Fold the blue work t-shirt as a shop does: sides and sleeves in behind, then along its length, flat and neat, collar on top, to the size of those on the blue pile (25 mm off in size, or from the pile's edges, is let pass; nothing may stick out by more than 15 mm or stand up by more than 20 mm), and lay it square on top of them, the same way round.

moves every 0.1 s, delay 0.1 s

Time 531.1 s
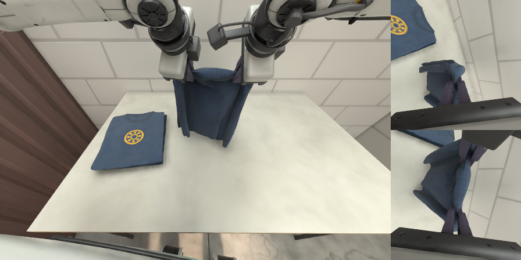C546 R530537347506568573501427568009e595491267 L495537352515568572518427565011e410498293 E508546

R494470501506499499500 L495471501507500500500
R494472501506499499500 L495472501506501500500
R495477501505499498500 L495477501505501500500
R496483501504500499500 L496483501504500500500
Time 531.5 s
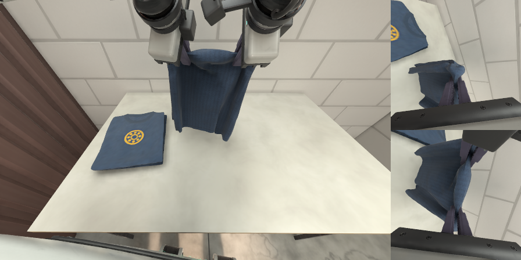C546 R528525347506561579498421561009e593487265 L493525352515561578518421559011e408495291 E508546

R498491501503500500500 L498491501
R500497500
hold
hold
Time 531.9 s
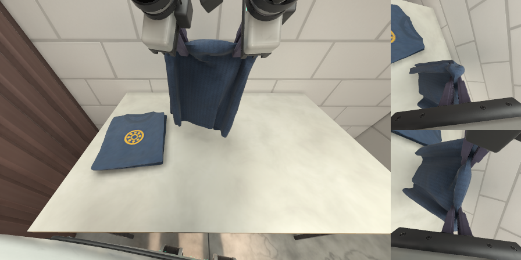C546 R527522347506559581498419559009e593486265 L492522352515559579518420557011e408494290 E508546

hold
hold
hold
hold
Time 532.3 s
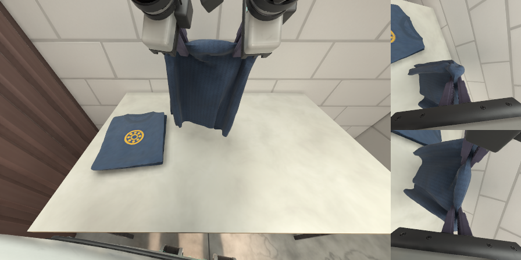C546 R527522347506559581498419559009e593486265 L492522352515559579518420557011e408494290 E508546

hold
hold
hold
hold
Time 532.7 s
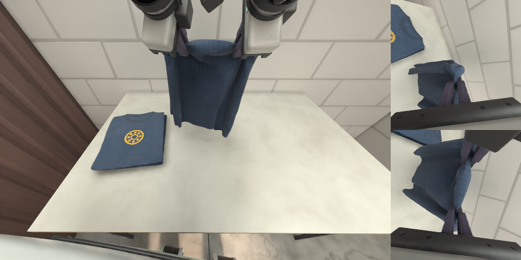C546 R527522347506559581498419559009e593486265 L492522352515559579518420557011e408494290 E508546

hold
hold
hold
hold
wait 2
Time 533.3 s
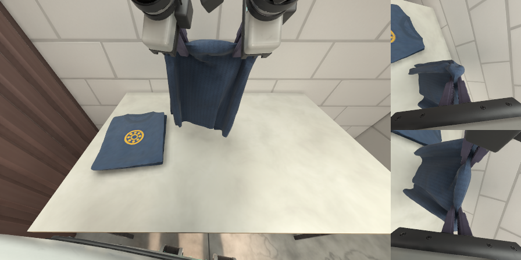C546 R527522347506559581498419559009e593486265 L492522352515559579518420557011e408494290 E508546

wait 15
R500500493498500500500 L500499493498500500500
R500500485495501500500 L500500485496500500500
R500500477492501501500 L500500477493500501500
R500501472490501502500 L499501472490500501500
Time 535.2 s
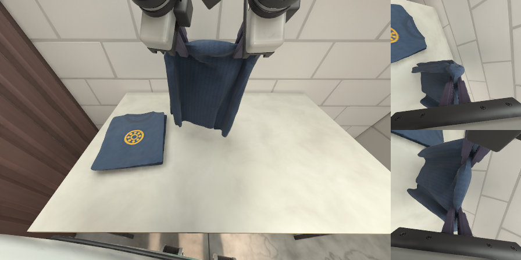C546 R527522343507563577499423563009e593485264 L492522348515563576518422560011e408493289 E508546

R500502469489501502500 L500501469489499501500e503490494
R500503469489501502500 L500502469489499501500
R500503469489501502500 L499503469489499501500
R500503469489501502500e502495493 L499504470489500501500
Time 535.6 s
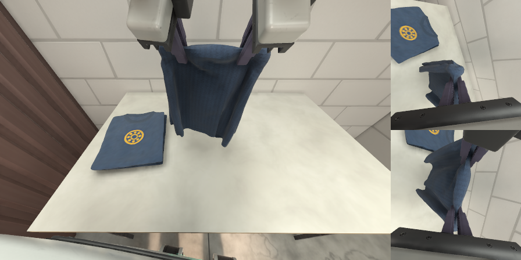C546 R527523330505575566502434575009e594484261 L492523335514574565518433572010e409489287 E508546

R499504470489501502500e502495494 L499504470489500501500
R499504470488501502500e501497497 L499504469488499501500
R500505470486501502500e500499499 L500504470487499502500
R500506470485501502500 L500505471485499503500
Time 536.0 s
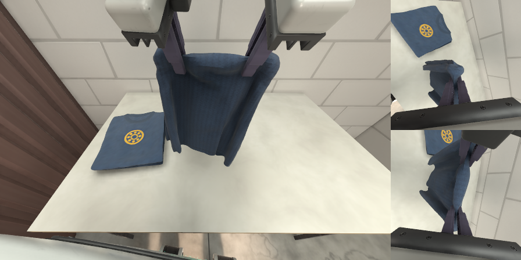C546 R527524316503585553505447585009e595482259 L491525321512585552519447582010e411487287 E508546

R500507470485501502500 L500507470484498503500
R500509470485502502500 L499509470485498502500
R499510470484502502500 L499510470485499502500
R498510471484501502500 L498510471484499502500e505500502
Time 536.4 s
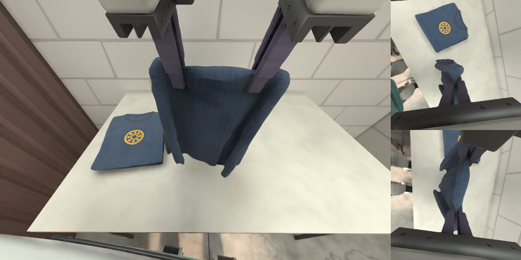C546 R527528303501594533508467594009e596483260 L491528308508594532518467592010e414487288 E508546

R498510471485501501500 L498510471484498503500
R497510470485502501500 L497510470485498503500
R496510467485502502500e500502502 L496510467486498502500
R495510466485502502500 L495510466486498502500
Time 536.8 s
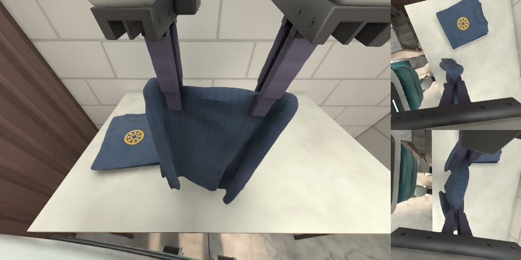C546 R526532290500599511511489599009e596485261 L490532295504599511517489598010e416488289 E508546

R496511471485502502500 L496511471485498503500
R497515479486502501500 L497514479486498503500
R499522490489501501500 L499522490489499502500
R500527500493500501500 L500527500493500501500e497514508
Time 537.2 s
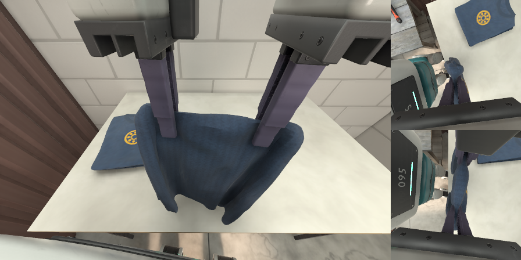C546 R524538279497600491514510599009e596489264 L489538284500600491514509599010e416493292 E508546

R502524511496500501500 L501524511496500500500
R503518520497500500500 L503518520497500500500
R504515526497501500500 L504515526497500500500
R504515528497501500500 L504516529497500501500
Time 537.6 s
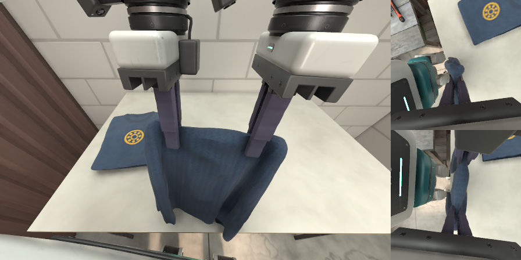C546 R525548285497599484514516598009e596495269 L489548290500599484514516598010e417499296 E508546

R504517527498500501500e496510509 L504517527
R504518525498500501500 L503518525499500500500
R504519524 L503518524498500500500
R503519523499500500500 L503519524e507510506
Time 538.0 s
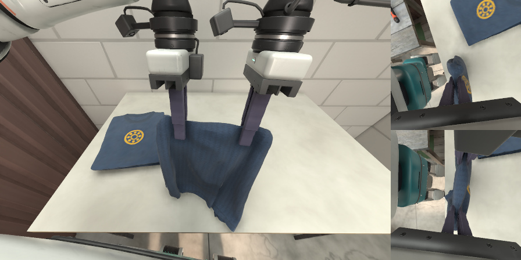C546 R527556296495598480514520597009e595500274 L491556301499598481514519597010e420505300 E508546

R503520523 L503520523e507508505
R503520522 L503520522e506510505
R503520522 L503520522e507511505
R503521522 L504521522e508511505
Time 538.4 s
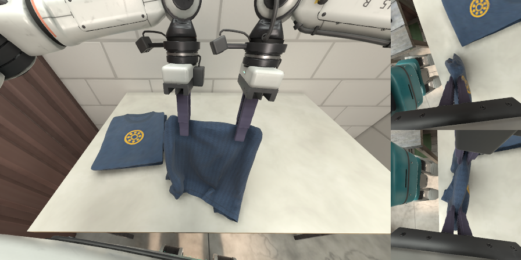C546 R528564306495598480514521597008e592505277 L492565312499598480514520597010e423509302 E508546

R504522522 L504521522e509511505
R503521522 L503521522e508512505
R503521521501500500500 L503521521e508510504
R503522521 L503522521501500499500
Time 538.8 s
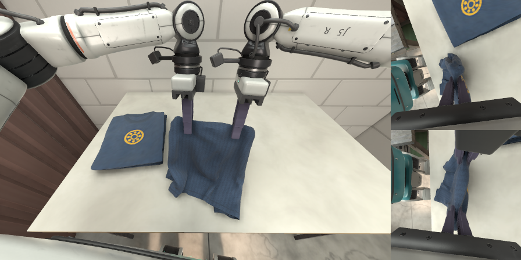C546 R530574316495598480514521597008e589510281 L494574321499598480514520597010e427514304 E508546

R503522521501500500500 L503522521502500499500
R503522521502500500500 L503522521
R503522520 L503522521501499500500
R503523520501500500500 L503522520502499500500
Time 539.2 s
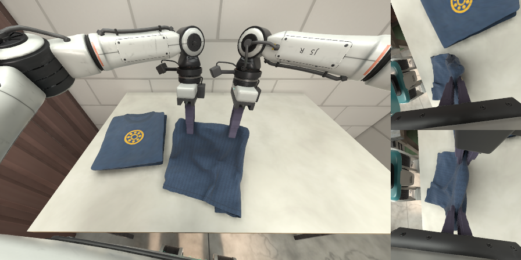C546 R531582324496598482514519597008e587515283 L495583329500598481515519597010e430518306 E508546

R503523520502500500500 L503523520502500499500
R503523520503500500500 L503524520502500499500
R503523519503500500500 L503523519503500499500
R503524519503500500500 L502523519504500499500
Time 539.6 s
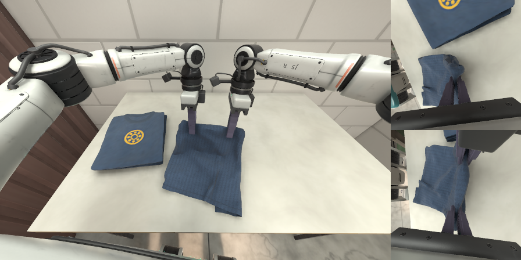C546 R532593333496599484513516598009e583521286 L497593338501599484514516598010e434524307 E508546

R502524519503501500500 L502524519503500499500e509511501
R502524519504501500500 L503524519503500499500e511511501
R503524519505500500500 L503524519505500499500e508511501
R503524519506500500500 L503524519507500498500e503511501
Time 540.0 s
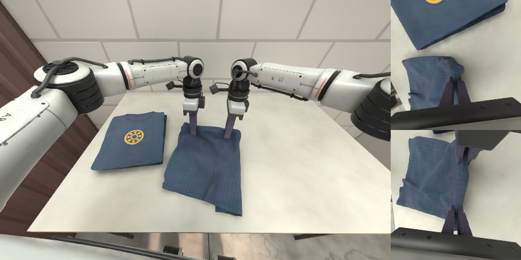C546 R533605342496599490514511598009e578528288 L498605348502599489514511598010e439530307 E508546

R502524519508500500500 L503524519508500497500e501509501
R503523518509500500500e501507500 L503522518508499497500e499510500
R503517514509500500500e506504499 L502516515508499498500
R501510510508500500500 L501511510508500499500
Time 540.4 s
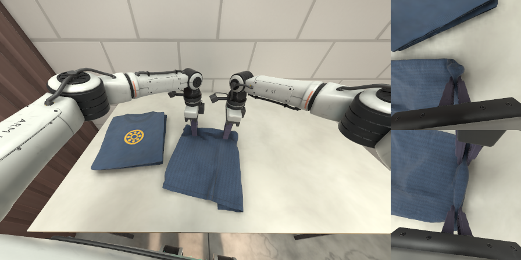C546 R535615350496600501514499599009e578532288 L499615356505600500514499599010e439535307 E508546

R501505505505500499500 L500506505506500499500
hold
R500500501501500500500
L500501500
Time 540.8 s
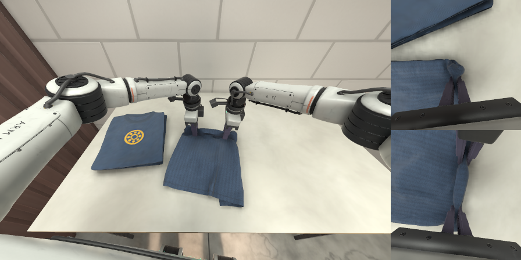C546 R535617352497600507514493599009e580532288 L499617358507600507514492599010e437535307 E508546

hold
R500501500
hold
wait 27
R500500503500500500510 L500501502500500500510
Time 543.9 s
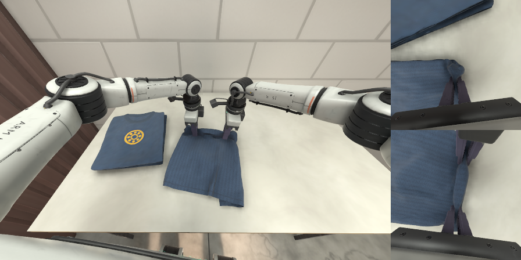C546 R535617352496600507514493599009e580532288 L499617358507600507514492599010e437535307 E508546

R500500505500500501526 L500501504499500500524
R500499507499501501500 L500500506498500500500
R501498508499501501540 L501498507498500500539
R501495508498500501500 L501495507498500500500
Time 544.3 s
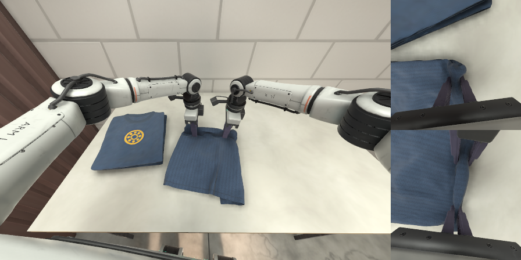C546 R535616354495600506514495599018e578533288 L499617359506600504514495599037e439536307 E508546

R501493506498500502530 L502491506497500499511
R500491504498500501500 L501490505
R500491503498500500510 L501491503498500500510
R500490502498500500500 L501490503
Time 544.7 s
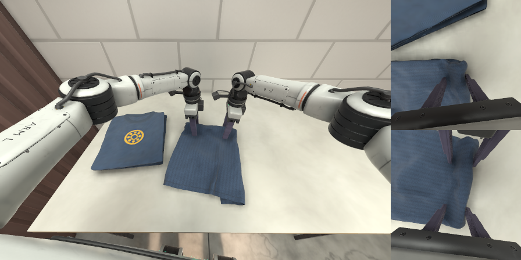C546 R535612357493600503514498599069e573533289 L500613362507600500514499599069e444535307 E508546

R500490502498500501513 L501490502498500501513
R500490503 L500490502
R500491503500500500506 L500491502500500500507
R500492501 L500492502
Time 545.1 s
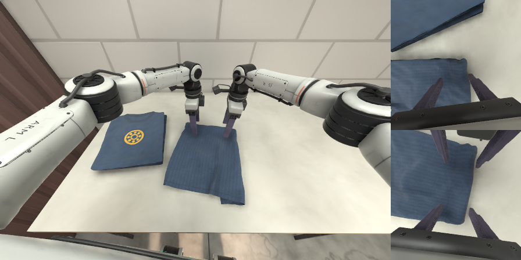C546 R535609358492600501514500599088e571532289 L500609363506600498514501599089e447534307 E508546

R500494501 L500494501
hold
hold
hold
R501501501501500499500 L501501504501501500500
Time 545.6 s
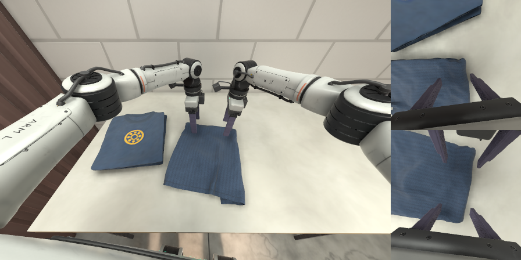C546 R535607358493600501514500599088e571531289 L500607363507600499514500599089e446533307 E508546

R502503502503502499497 L502503507503502499496
R504505504505503499500 L503506509505503499500
R505507505506504499500 L503508510506504499500
R503509504506503499500 L503509509506504499500
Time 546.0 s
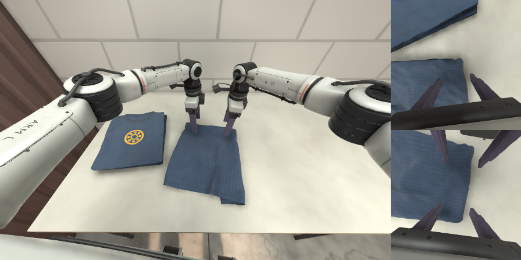C546 R537608359494600507517495598085e575530289 L501608366508600504517495598085e447534307 E508546

R502510503504502499500 L502510506504502499500e495501499
R501512502502501499500 L501512503503501499500
R500513502502500500500 L500513502
R500512501501500500500 L499512501501500500500
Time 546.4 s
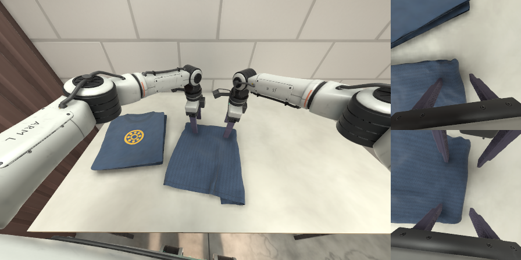C546 R537613361496599512520489597085e577532288 L502613368509599509521489597085e445536307 E508546

R500509501 L500509501
R500505500
hold
L500500500
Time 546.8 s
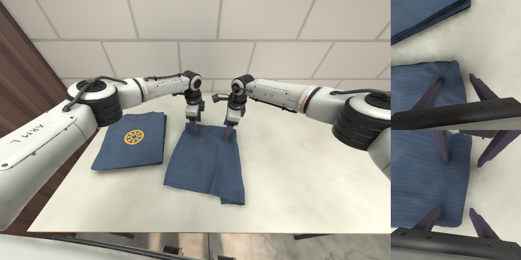C546 R537616361496599513520488597085e576534288 L502616369509599510521488597085e446537307 E508546

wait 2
L500501500
R500501500 L500502500
R500502501 L500502500
L501502500
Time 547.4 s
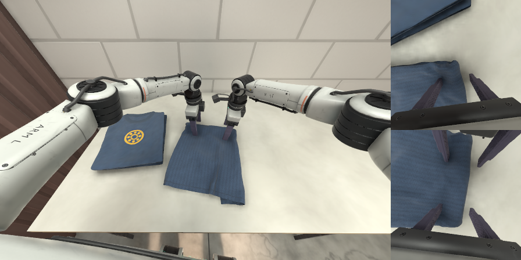C546 R537617361496599513520488597085e576534288 L501617369509599510520488597085e446537307 E508546

R499501500 L501502500
R500501500 L500502500
R500502500 L500502500
L500503500
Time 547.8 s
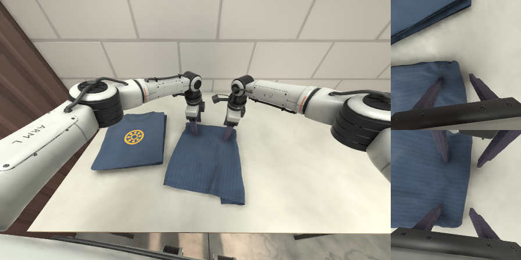C546 R537617361496599513520488597085e576534289 L502617369509599510520488597085e446538307 E508546

hold
R500501501
R500502501 L501503501
hold
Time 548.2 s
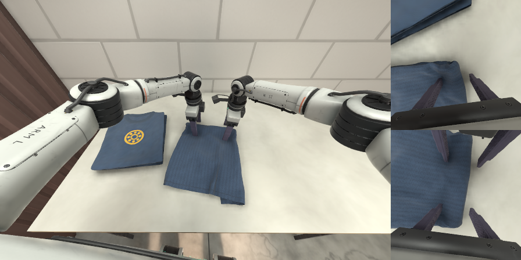C546 R537617361496599513520489597085e576534289 L502618369509599510520489597085e446538307 E508546

hold
R500502501 L500503500
hold
hold
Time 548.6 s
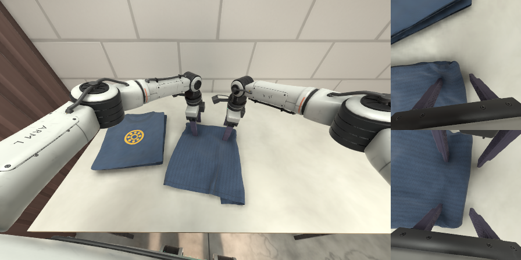C546 R537618361496599512520489597085e575535289 L502618369509599510520489597084e446538307 E508546

R500501500501500500500 L501503501
hold
hold
hold
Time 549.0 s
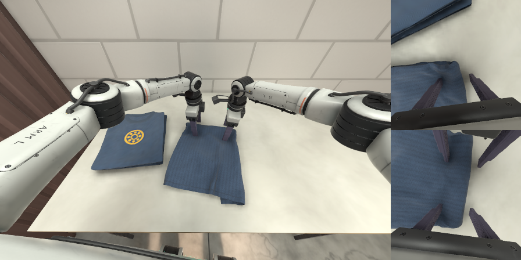C546 R537618361496599513520488597085e576534289 L502618369509599509520489597085e447538307 E508546

R500502500500500500491 L500503499501500500492
R499502498501500500500 L500503497
R499501496502500500483 L499503496502500499484
R499501495502500500500 L499503496503500499500
R500501496503501499492 L499503495503500499476
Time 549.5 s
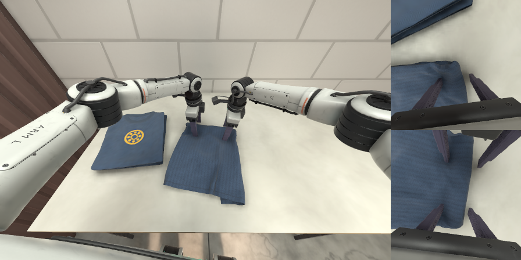C546 R537618360496599515520487597068e579533288 L501618368510599511520487597074e443537307 E508546

R499501496504501499500 L499502496504500499500
R499502496505500499490 L499502496505500499490
R499503496505500499490 L499503495506499499490
R499502496506500499492 L498503496506499498492
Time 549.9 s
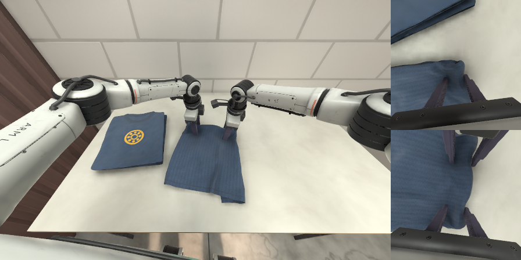C546 R537618358498598521520480596049e583531287 L501617366511598517520481596050e436536308 E508546

R499503495507501499500 L499504495507500498500
R499503496507501499494 L499504496508500498493
R499504496507500499500 L498505495507499499500
R500505497506500499500 L499505497506499499500
